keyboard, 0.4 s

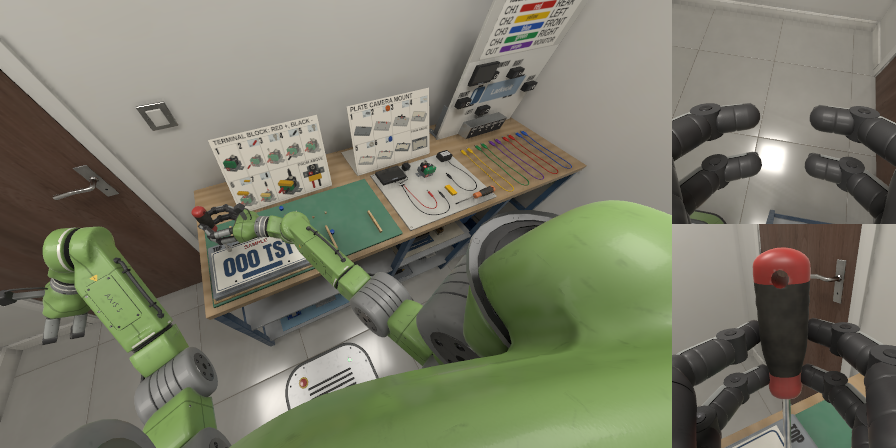R -366 538 369, -99 6 9, 9 1 100, 25, tips 18 -20 146, 18 21 147, -18 18 146, -18 -17 146. L -616 544 103, -60 71 -37, -52 0 85, 30, tips 18 23 130, 18 -23 131, -18 -23 130, -18 23 130. Base. Camera 760, 0 82 57, 100 0 0

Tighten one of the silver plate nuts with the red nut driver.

R> f4 x15
